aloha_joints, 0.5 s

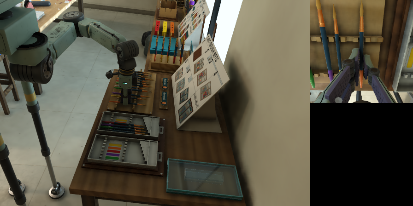R joints -89 94 83 134 -98 -92 -46, 543 126 837, 0 0 -100, 1 -100 0, 6. Torso joints 618. Base. Camera 661 -756 1517, 1 79 -61, 99 6 10
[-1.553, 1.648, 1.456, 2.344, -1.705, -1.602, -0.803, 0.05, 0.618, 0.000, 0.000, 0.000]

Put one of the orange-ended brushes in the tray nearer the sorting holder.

[-1.553, 1.659, 1.382, 2.333, -1.781, -1.625, -0.802, 0.00, 0.618, 0.000, 0.000, 0.000]
